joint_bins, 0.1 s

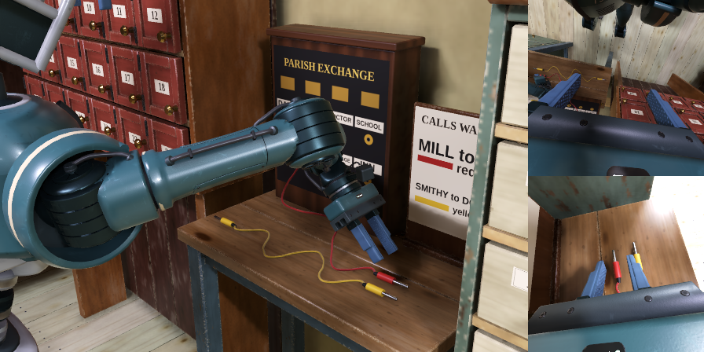R joints 104 27 -128 78 -102 94 136, 547 -329 64, 3 -69 -72, -100 -6 1, 36. L joints 169 26 -113 83 -22 115 -122, 259 126 508, 0 0 -100, 0 100 0, 110. Torso joints 337. Base. Camera -221 -896 594, 61 70 -37, 75 -66 -3

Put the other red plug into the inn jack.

126 127 128 125 127 126 128 83 128 128 128 128 128 128 128 255 128 128 128 128
